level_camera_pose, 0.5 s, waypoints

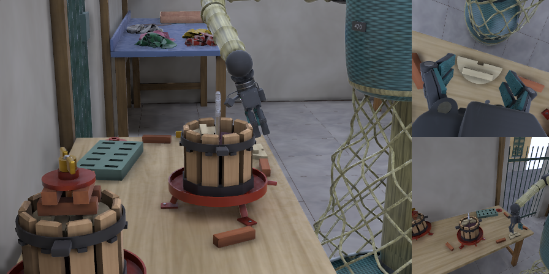R 175 560 1926, 30 95 2, 7 0 -100, 103. Base. Camera 1363, 0 29 96, 100 0 0
R544640732530595502507500400103 B500500500

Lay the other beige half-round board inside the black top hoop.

R544653731531595502507500400103
